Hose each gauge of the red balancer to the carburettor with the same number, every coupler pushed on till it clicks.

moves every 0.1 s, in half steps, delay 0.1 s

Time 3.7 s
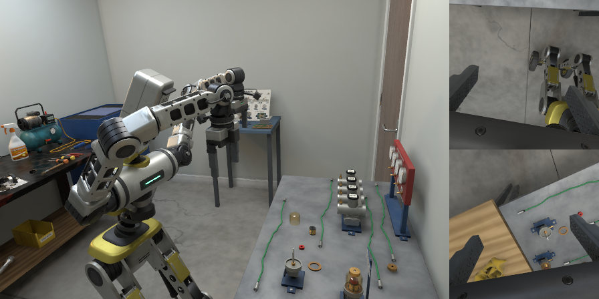C519 R496589465500600500549500587110e433551434 L508587556500600500451500413110e460555604

hold
B500500502
B500500506
B500500512
B500500519
B500500526
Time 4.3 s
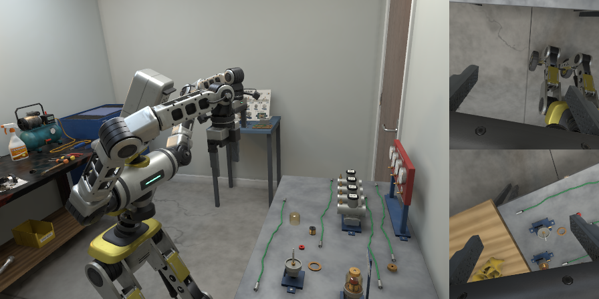C519 R497589466500600500547500588110e435551435 L508587558500600500453500412110e458555605

B500500532
R500500502 L500500502 B500500537
B500500542
B500500548
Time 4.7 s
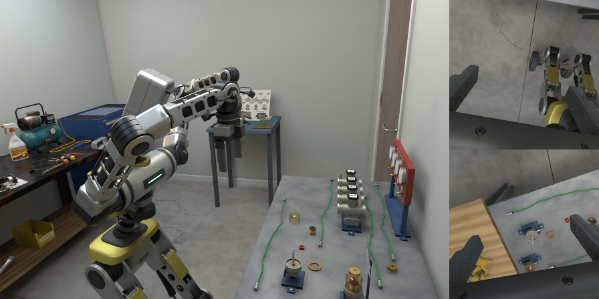C519 R501589475500600500539500592110e442551438 L503587567500600500461500408110e449555610

B500500553
L498500500 B500500558
B500500562
B500500567
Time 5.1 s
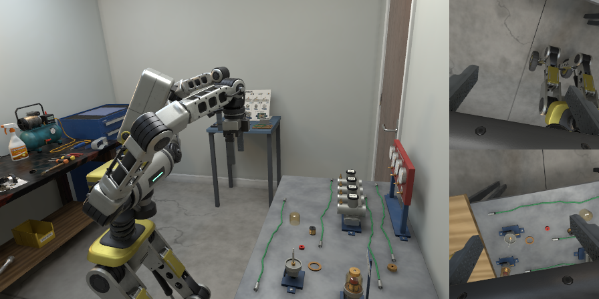C519 R505589491500600500524500597110e453551444 L493587582500600500476500403110e433555615

B500500570
R500500502 L500500502 B500500573
B500500576
B500500579
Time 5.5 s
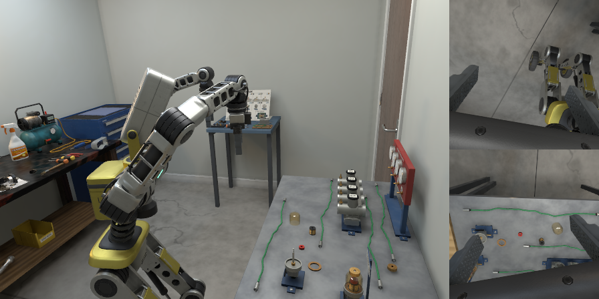C519 R508589512500600500503500600110e467551456 L476587598500600500498500400110e410555618

B500500581
B500500583
B500500584
B500500584
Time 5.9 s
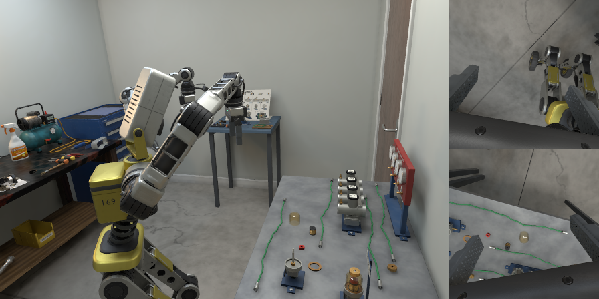C519 R504589537500600500478500598110e479551472 L452587613500600500522500402110e384555616

B500500584
B500500584
B500500583
B500500582
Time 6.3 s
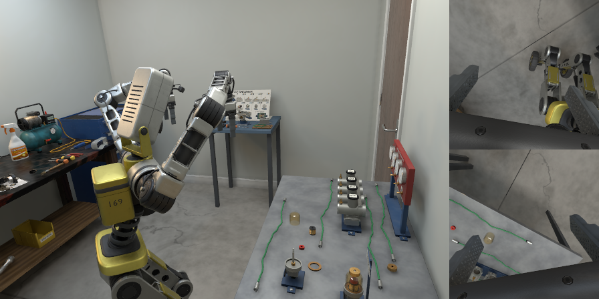C519 R495589561500600500454500589110e486551492 L425587621500600500546500411110e358555606

B500500580
B500500578
B500500575
B500500572
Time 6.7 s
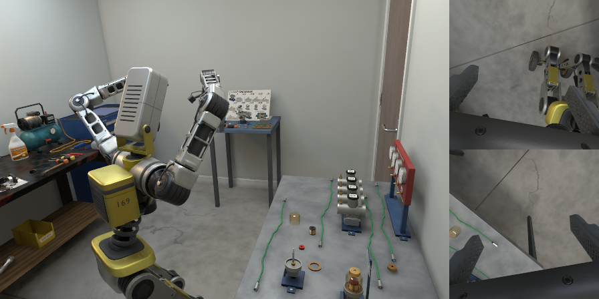C519 R480589581500600500433500575110e489551512 L397587622500600500567500426110e336555591

B500500569
B500500565
B500500560
R502500500 B500500556
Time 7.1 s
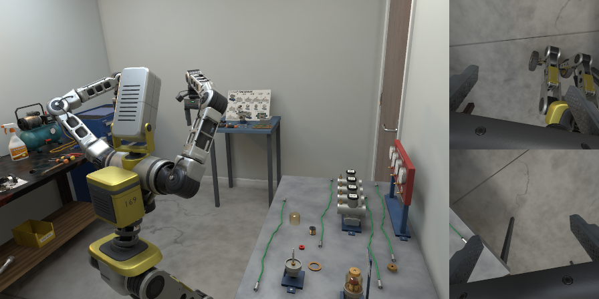C519 R463589595500600500419500559110e487551529 L374587617500600500581500441110e321555574

B500500551
L502500500 B500500546
B500500540
B500500534
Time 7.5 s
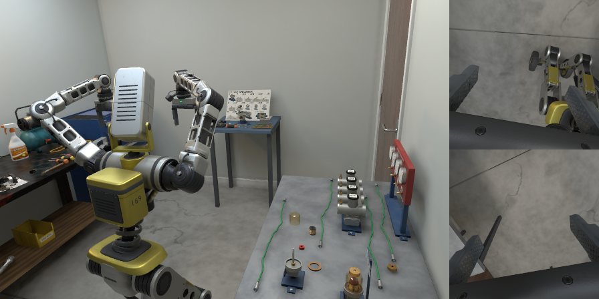C519 R450589603500600500411500545110e483551542 L358587611500600500589500455110e312555560

B500500528
B500500523
B500500517
R502500498 L502500500 B500500510
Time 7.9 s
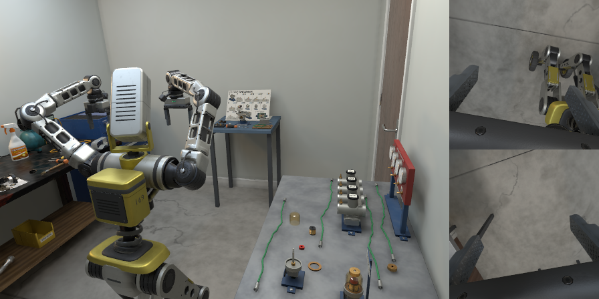C519 R441589606500600500407500537110e480551548 L349587606500600500593500463110e308555551

hold
B502500497
B506500490
L500500502 B510500482
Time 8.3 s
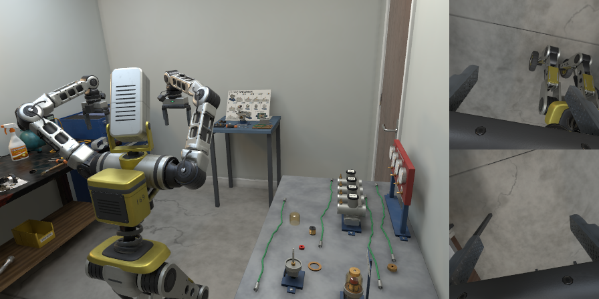C519 R440589607500600500407500536110e480551549 L348587605500600500594500465110e308555550

B514500475
R502500502 L502500502 B517499468
B521499462
B525499455
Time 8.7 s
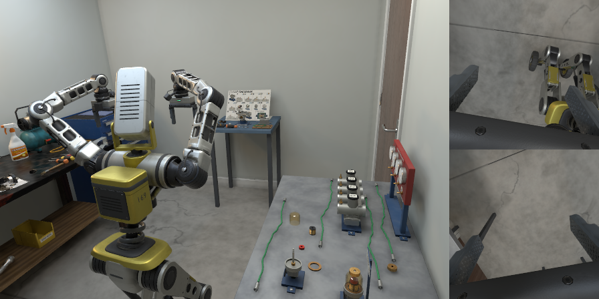C519 R449588609500600500409500542110e485551549 L357587615500600500591500458110e313555563

R502502500 B528499449
B531498443
L502500500 B534498438
B537498434
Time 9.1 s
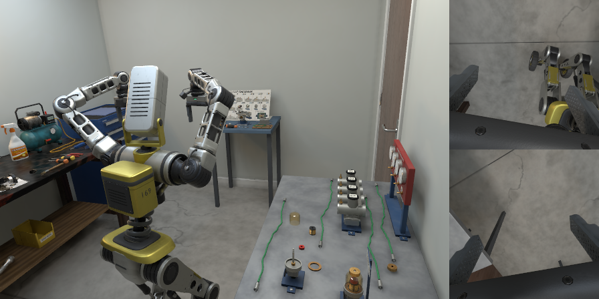C519 R469589613500600500417500556110e495551548 L379587632500600500583500445110e327555587

B539498430
B541497426
B542497422
B543497420
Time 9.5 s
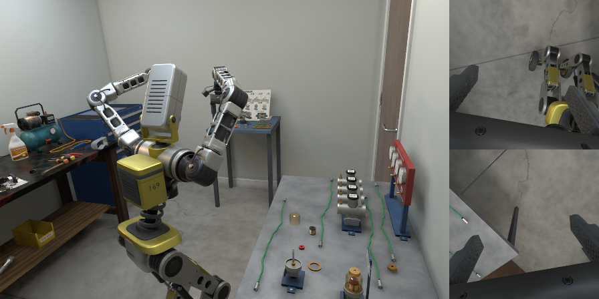C519 R497589613500600500431500572110e508551543 L413587651500600500570500428110e353554618

B544497419
B546496418
R502500498 B546496417
R502500498 B546496417
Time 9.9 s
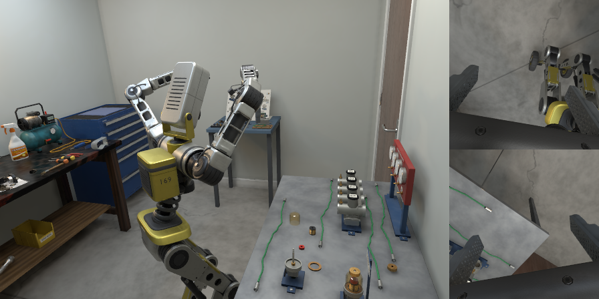C519 R528589605500600500451500587110e522551535 L456587662500600500550500413110e390554645

B545497417
B544497419
B543497421
B542497424
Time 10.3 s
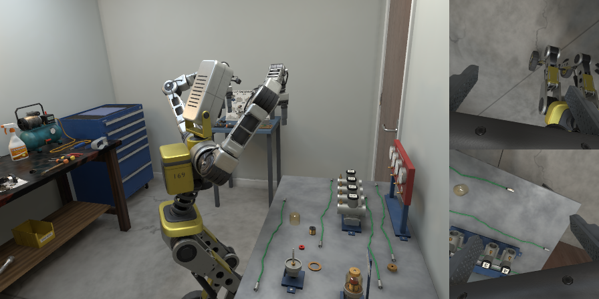C519 R557589589500600500474500597110e534551523 L502587663500600500526500404110e433554663

B540497427
B537497431
B535498436
B533498441
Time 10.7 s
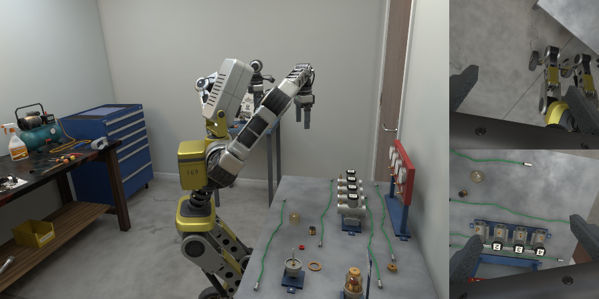C519 R578589569500600500496500600110e541551510 L541587653500600500504500400110e475554669

B530499446
B526499452
R498498502 B523499458
B519499464
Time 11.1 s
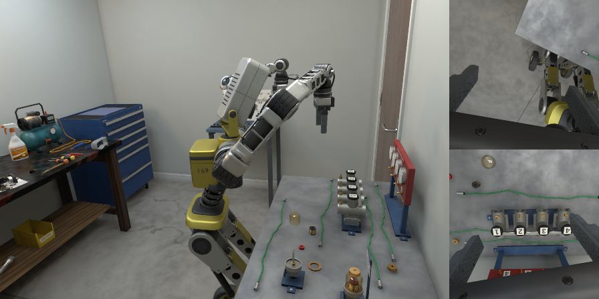C519 R591589551500600500513500599110e544551499 L569587641500600500487500401110e506554667

B516500471
B512500478
L498500502 B508500486
R500500502 B504500493
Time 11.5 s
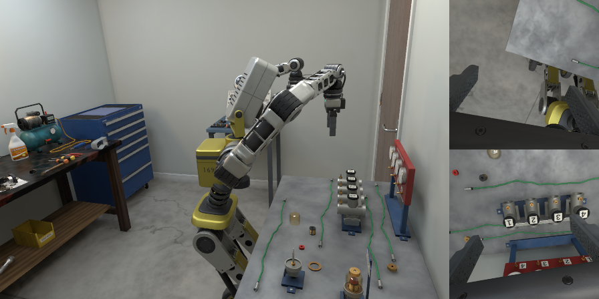C519 R597589541500600500522500598110e546551494 L583587632500600500478500402110e523554664

hold
L498500502
hold
hold
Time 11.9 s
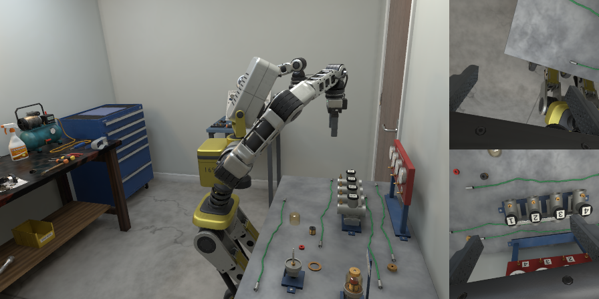C519 R598589540500600500523500597110e546551493 L585587631500600500477500403110e525555664

hold
hold
Le510510510
Le520520518
R502500500500500500460 L502502500500500500460e522522520
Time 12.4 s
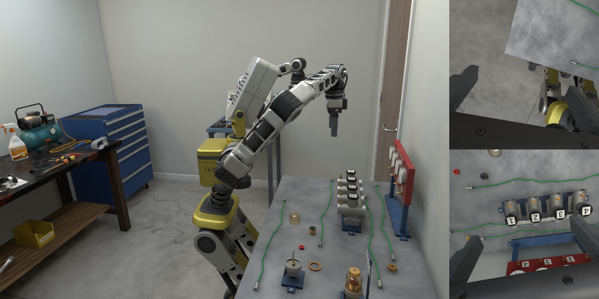C519 R598589540500600500523500597110e546551493 L585587631500600500477500403110e525555665

R508504490500496500460 L516514502500504500460e518512510
R516508478500494502460 L532530504500508500460e520504502
R528514464500490502460 L552552508500512500460
R538520454500484502472 L568570512502516498500
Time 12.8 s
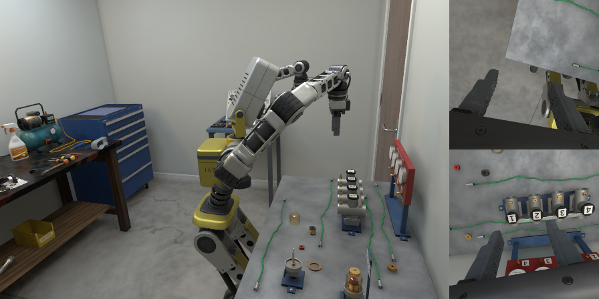C519 R600590537499600500520500598039e547552492 L589591632500600500473500404048e530558667

R542526442498480502500 L572584518502520498500
R540530430498478504500 L566592524502524498500
R534534426498478504500 L554598532504526496500
R526540426496476504500e510522470 L542600540504528496500
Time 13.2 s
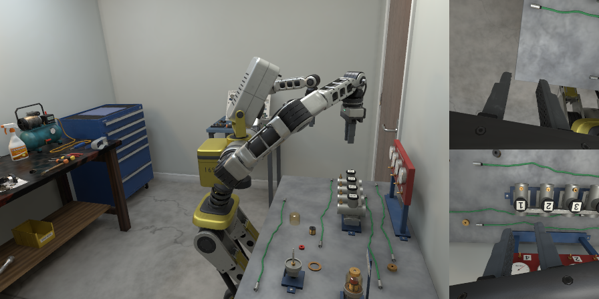C519 R609596523497600499505501600027e551558487 L604610636501600501458502409033e540564670

R518548428494472506500e506520470 L520600554506534496500
R514554432492470506500 L502596562508540494500e484580546
R514556444492466506500 L492586552508546492500e472580542
R516558456492464508500 L486578538508550492500e464560530
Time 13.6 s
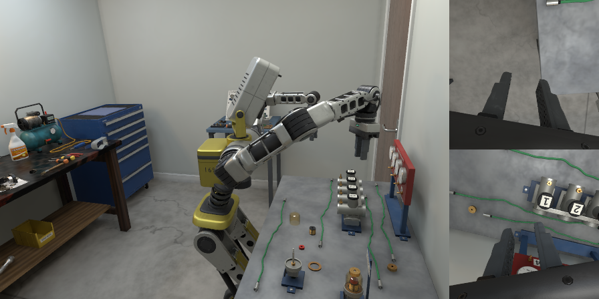C519 R613607508493600493483505598027e553563480 L608632648506600505435508425033e542579678

R524560462492462510500 L502574518510554492500e486550518
R532558464490458510500 L530574492512558494500e526568512
R528550466492460510500 L548564478514552496500e558612506
R514534470494470508500 L544544480512534498500
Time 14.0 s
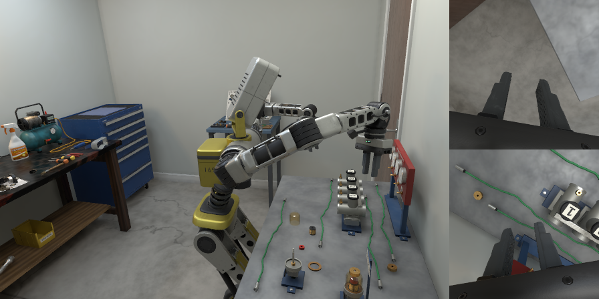C519 R619619499489598485454509588027e558570479 L611648649514599508410516459033e540593683

R502520472494480506500 L538526482510522500500
R498518472496482506500 L536522482508518500500
R498520472496482506500 L538522478508518500500
R494526462496478506500 L548522470512524502500e558542460
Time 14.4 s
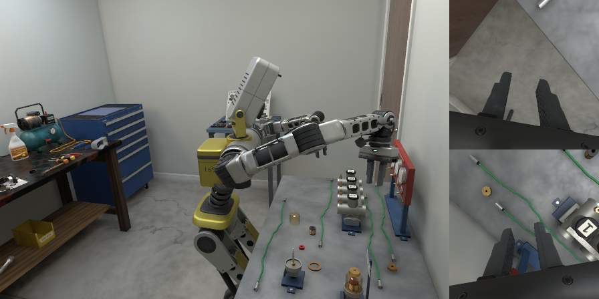C519 R620625493487597479439509579027e560574478 L620654645516598512405519477033e553621679

R486536446494470508500 L570522454518534504500e578534444
R488548436494462510500 L586512440522542504500
R500558436496460510500 L588496430524544502500
R516564444496462510500 L586482424524544502500
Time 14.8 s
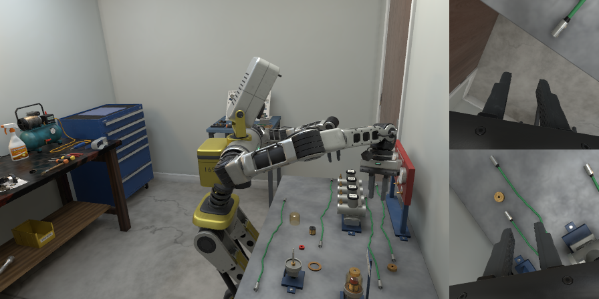C519 R618633481487595472422507562027e558577471 L635658635518596521402517506033e570630667

R532564452496464510500 L584474422524544504500
R542564460494468510500e528542522 L582474420524544504500
R542564468494474510500e530544534 L582482418524546504500
R534560478496480508500 L580498422524544502500e548468412
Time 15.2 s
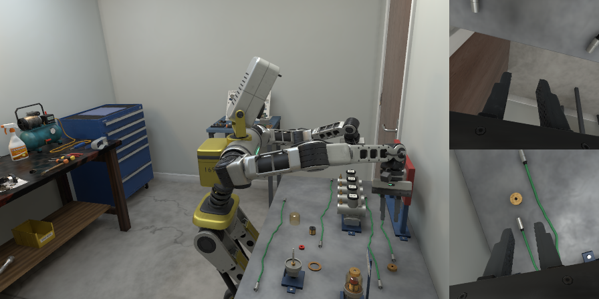C519 R625648471487593466408502540027e562586471 L654652617523592532409509540033e587628646

R520558488498488504500 L574516432524536500500e534474420
R508554494 L560534450516526500500
R504550500 L540552472508514500500
R502544502 L524562490
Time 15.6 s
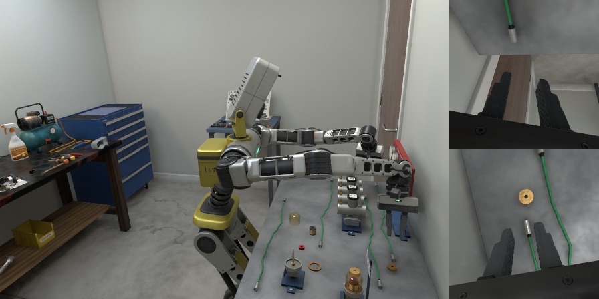C519 R629660469487592464405499533027e566594475 L668656604530587540421500562033e596622628

R500538502 L516562496
R500528500 L512544496
R500514500 L506522498
hold
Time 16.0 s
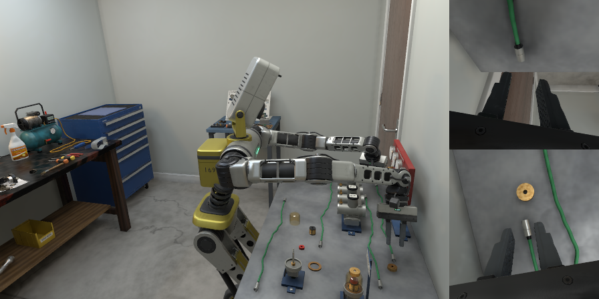C519 R629668469487592464406500533027e567599476 L672667603531586540422500562033e596626623

hold
hold
R500514498 L502514498
R500528500498498500500 L506530498
R500540500 L510540496500502500500
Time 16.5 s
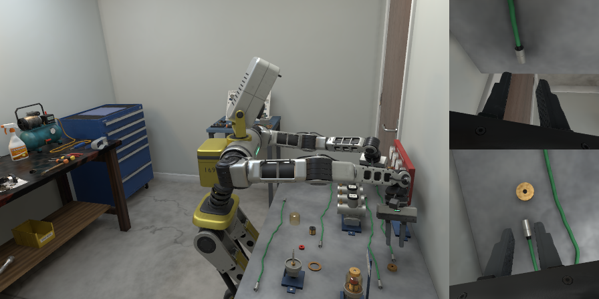C519 R629669469487592464406500533027e567600476 L672668603531586539422500562033e596626623

R500542500500500500500 L510542496
R500540500 L508540498
R500534500 L504534498
R500518500 L500520500
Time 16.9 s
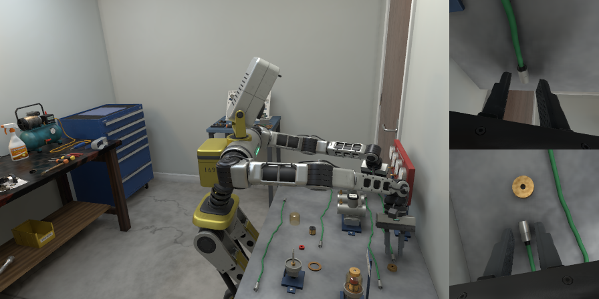C519 R629677469487592463405500532027e568605477 L674677602531586539422500563033e596629619

hold
R500500502
hold
R500500500
hold
R500500500500500500474 L500500500500500500467
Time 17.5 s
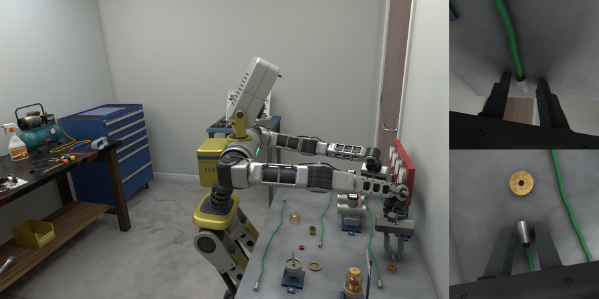C519 R629680469487592463405500532027e568607477 L674680602532586539422500563033e595630619

hold
hold
hold
hold
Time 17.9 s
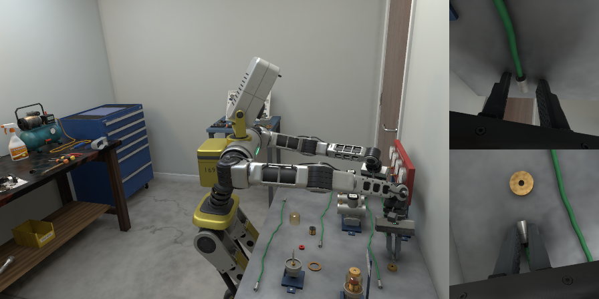C519 R629680469487592463405500532011e568607477 L674680602532586539422500563033e595630619

hold
R498490500 L500490500
R496470502 L496470500
R490444506502502498500 L488444502500502500500
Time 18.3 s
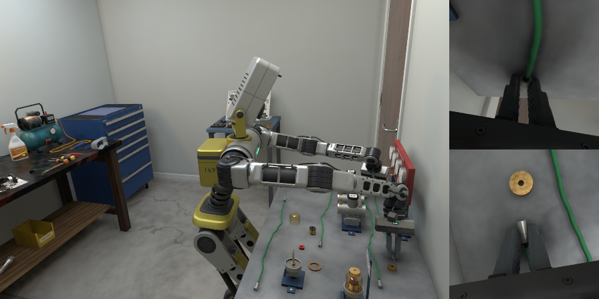C519 R628679469487592463405500532011e568606476 L674679602531586539422500563011e595630619

R480424510502504494500 L476424504500504500500
R474408516504506492500 L466410504500506500500
R468400522506508492500 L460402504500506500500
R464402530508512488500 L456402500500510502500
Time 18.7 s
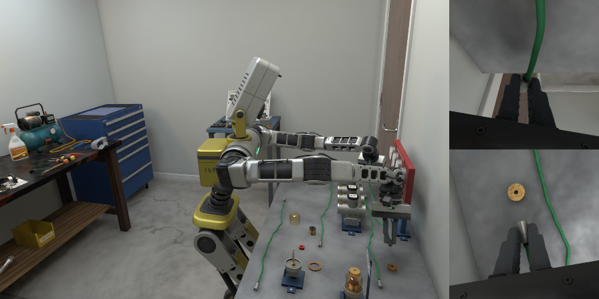C519 R625664471490593465406504534011e563595469 L669663603533586538424500565011e595626627

R464410538510518480500 L454406494500518502500
R466426544514524470500e450448458 L458422488500524502500
R472450550518528464500e450460460 L468446482500528500500e496474526
R478470550520530464500e454476462 L474466478500528500500e496474526
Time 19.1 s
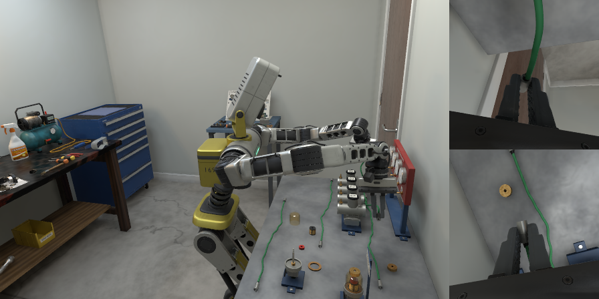C519 R617644479502596472413515547011e553582460 L659644602537586534433500574011e594620634

R482480550522530462500e458486466 L478476476500530502500e494474524
R482482550522530462500 L478478474500530502500e494470524
R482480548520530462500 L478478474500530500500e494478520
R482478548520532462500 L478478476498530500500e494490516
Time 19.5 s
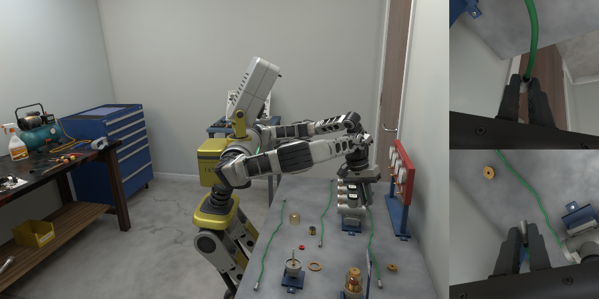C519 R612638490525596484432529568011e544578453 L654637596544586525451500587011e593614640

R482478548520532460500 L478478476498530502500e494496514
R482480546520532460500 L478478476500530500500e496494510
R482478544520530462500 L476478474500530500500e496492510
R482476544520530462500 L476480474500530500500
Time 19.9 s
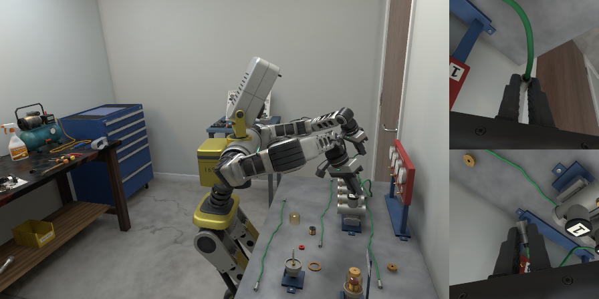C519 R608634500549586489460534585011e538575450 L649632591548586514472500596011e592612643

R480476544520532462500 L476478476500530500500
R480476544520532462500 L476478476500530502500
R480476544520530462500 L476478476498530502500
R482482542520532460500 L482484474498530500500
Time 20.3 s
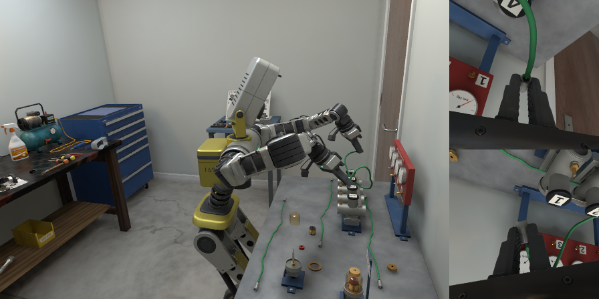C519 R604628510570571487490527596011e539573452 L644628586550587503495500600011e591611644

R484490542520532460500 L492492470500530500500
R492514538518528464500 L514512464500530500500
R502546532516524470500e574526578 L544540456500526500500
R510566524514520476500e570542572 L564558454500520500500
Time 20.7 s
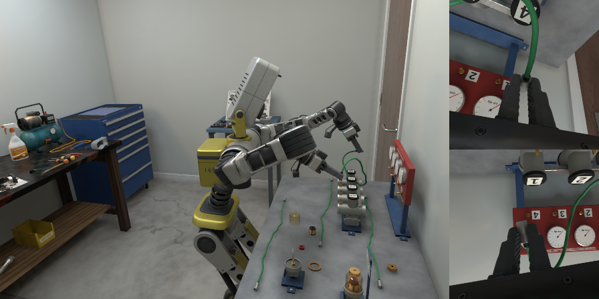C519 R601627519583551478518512598011e551572465 L643626579549587491518500598011e592611644

R514568516510514482500e556550556 L566558460500514500500
R512558510506508488500 L556550470500510500500
R508542506504504494500 L542538478498508498500
R504526504502502496500 L526524486
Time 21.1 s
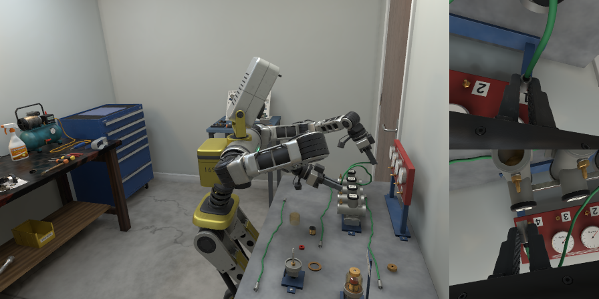C519 R603641523587540472530501595011e563581477 L656638570547587485530500596011e595615636

R502512502 L512510494
hold
hold
hold
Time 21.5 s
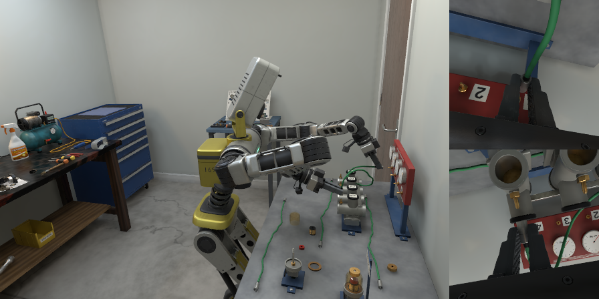C519 R604644524588539472531500595011e565585479 L659641568547587484531501595011e595617634

R500506500 L508498498
R500512500500502502500 L514498494
R500514498 L516498492
R500514498 L516498492
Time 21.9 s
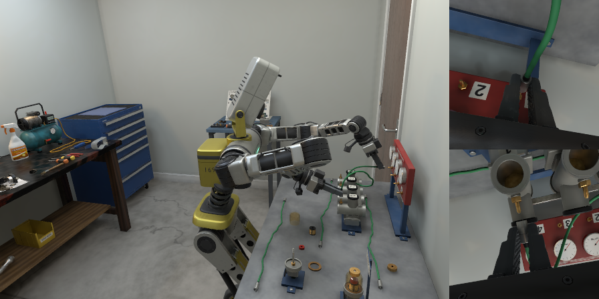C519 R604646524587540471532500595011e565586479 L661641568547587484531501595011e595616633

R500516500 L516498494
R500516500 L516500494500502498500
R500516500e504504506 L514500496
R500514500500500502500 L514498496500500498500
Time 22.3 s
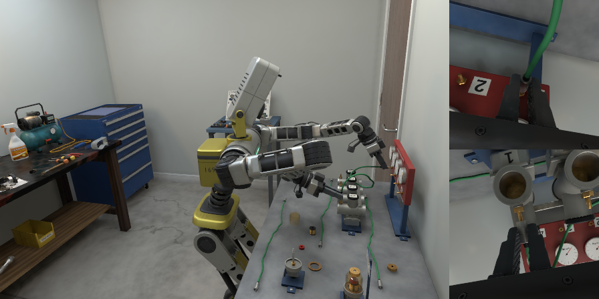C519 R604649524587539471532500595011e566588480 L664641566547587484532500595011e596616630

R500514500
hold
hold
hold
